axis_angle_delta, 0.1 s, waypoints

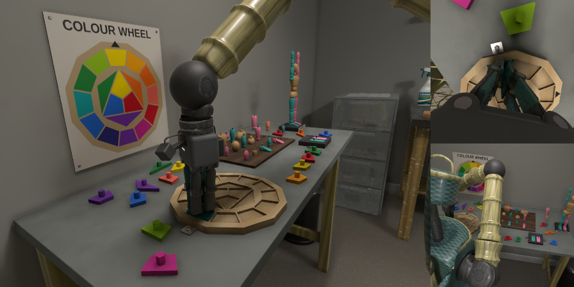R 467 343 44, 1 0 -100, 99 -16 1, 8. Base. Camera 62 570 297, 80 -53 -27, -56 -83 -4

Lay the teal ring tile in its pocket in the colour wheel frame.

position: -0.1 0.0 -0.2; rotation: 0.29 0.62 -0.73 0.7; gripper: 0.0
base: 0.0 0.0 0.0
